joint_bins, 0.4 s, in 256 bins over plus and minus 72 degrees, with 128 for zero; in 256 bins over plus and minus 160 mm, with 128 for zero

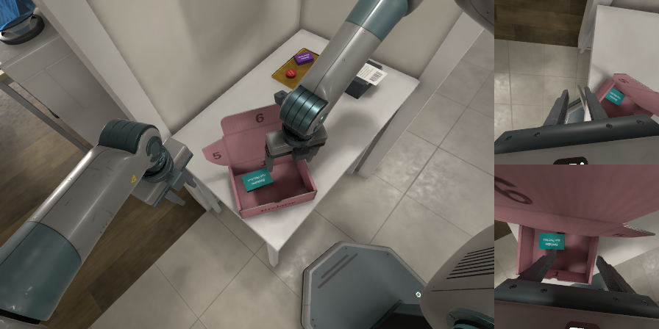R joints 107 3 -113 109 -88 68 -55, 506 64 923, 14 -4 -99, -38 -93 -1, 101. L joints 116 56 -120 111 -83 72 -105, 578 341 983, 9 -4 -99, 40 -91 8, 40. Torso joints 696. Base. Camera 267 304 1539, 44 -20 -88, -58 -81 -10

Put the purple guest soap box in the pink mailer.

133 147 120 160 113 127 142 195 128 128 128 128 128 128 128 80 128 128 128 128
